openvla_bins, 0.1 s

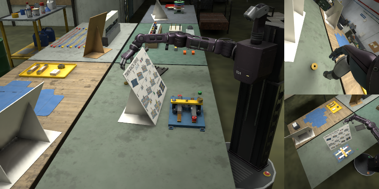R -98 -172 1692, -13 89 44, -73 21 -65, 44, tips 12 11 104, 20 67 105, 5 68 105, -8 34 55, -18 33 49. Base. Camera 739, -2 -89 -46

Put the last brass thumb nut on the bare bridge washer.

128 138 130 125 133 128 138 128 128 128 128 128 128 128 128 128 128 128 128 128 128 128 128 128 128
